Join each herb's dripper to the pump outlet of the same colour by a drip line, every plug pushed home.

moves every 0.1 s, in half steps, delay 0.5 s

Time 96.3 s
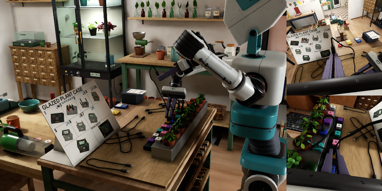C519 R534659618474570433407500536012e618602695 L521599599424554537548507588004e543542508

R503492508
R507484517
R510472528e517480511
R513456536500500500511
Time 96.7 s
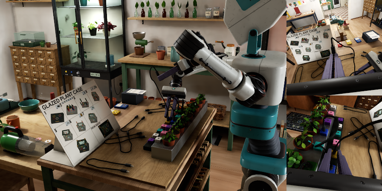C519 R534659618475570433407500536020e618602696 L521599599424554537548507588004e543542508

R513442543501502498500
R513428539500502491500 L500502504500498500500
R510416528502502483500 L501508507502496501500
R500410513507506474500e469440486 L498518512501494503500
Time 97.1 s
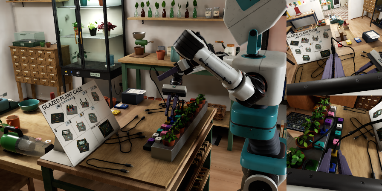C519 R535655621475570433407500535021e621599697 L521599599424554537548507588004e543543508

R489410499509508466500e440432468 L498528521502492505500
R474414489510510460500e419432448 L496538529502486505500
R460418481511512458500e408430426 L496548538502484505500
R455428474512512464500 L497550539503484506500
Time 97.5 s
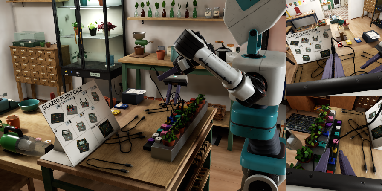C519 R538640630478572434407506537032e624592699 L521600600424553536546506588004e542542510

R455438469511510470500 L498542533504486505500
R460452470509506478500 L499530524503490504500
R466470471507504488500 L499520515503494504500
R475486478503504495500 L500512509
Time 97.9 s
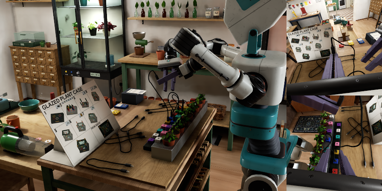C519 R533620628496581441416529546032e607577688 L521608607418550529537507592004e542543527

R487496486
R493500492
hold
hold
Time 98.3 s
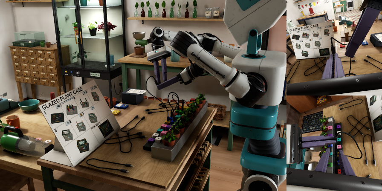C519 R524610621508584447424540552032e592569668 L520615612414546523529506596004e542548541

hold
R496500498
R493500492
R488500485498500499500
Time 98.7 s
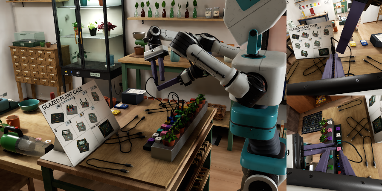C519 R522609619508584447425540553032e590569665 L520616613414546523529506596004e542548542

R483500480
R483502477499500497500
R484502478
R489502483
R494500490
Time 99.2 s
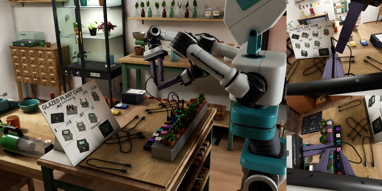C519 R521609618508584447425540553032e588569662 L520616613414546523529506595004e542548542

R497500496
hold
hold
R500500500500500500468
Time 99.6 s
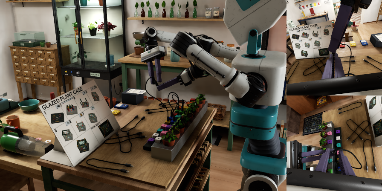C519 R518609613509584446426542552032e584570655 L520616613414546523529506595004e542548542

hold
hold
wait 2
L500500500500498500500
hold
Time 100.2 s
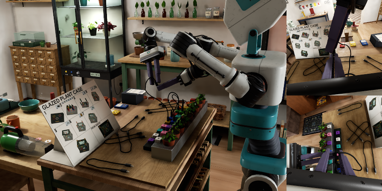C519 R517609612509584446426542552032e584570654 L520616613414546523529506595004e542548542

hold
L500500500500500500520
hold
hold
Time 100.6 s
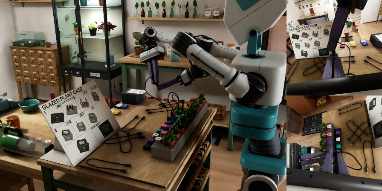C519 R517609612509584446426542552012e584570654 L520616613414546523529506595004e542548542

hold
hold
hold
R499498502 L503500499
R497496501 L505496498
